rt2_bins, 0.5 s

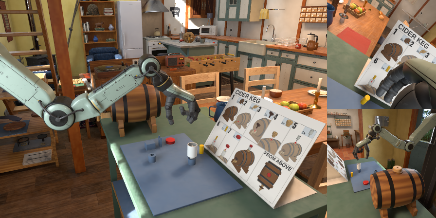R 763 -132 179, 2 0 -100, 98 -17 2, 56, tips 19 18 149, 31 94 150, 8 94 150, -14 49 80. Camera 316 -917 569, 40 84 -36, 90 -43 -1

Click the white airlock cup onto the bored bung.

0 139 81 85 129 129 109 129 128 128 128 128 128 128 128 128 128 128 128 128
